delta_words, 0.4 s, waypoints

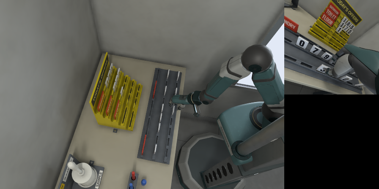R 218 1175 538, -10 100 -2, -91 -8 42, 10, tips 15 29 124, 15 64 125, 7 43 74. Base. Camera 1245, 2 88 47, 100 -3 0

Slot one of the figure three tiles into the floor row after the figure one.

R down 17 tipaway 0 close 4t500504500i500496500m500500500 B500500500
